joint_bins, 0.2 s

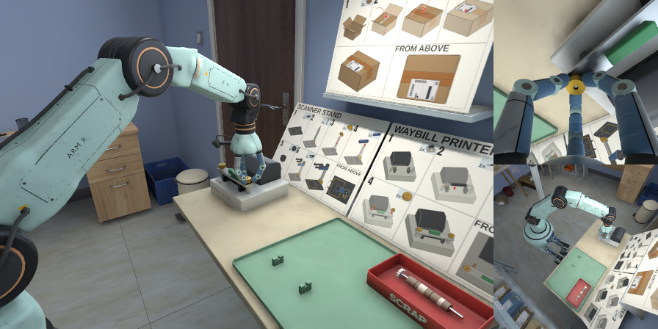R joints -13 37 66 -3 66 4, 579 135 102, -1 -1 -100, 98 18 -1, 19, tips 0 -17 146, 15 8 146, -15 8 146. Torso joints 191. Base. Camera 32 -499 488, 60 70 -37, 75 -67 -5

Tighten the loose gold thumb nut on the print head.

128 127 129 128 126 208 7 128 128 128 128 128 128 128 128 128 128 128 128 128
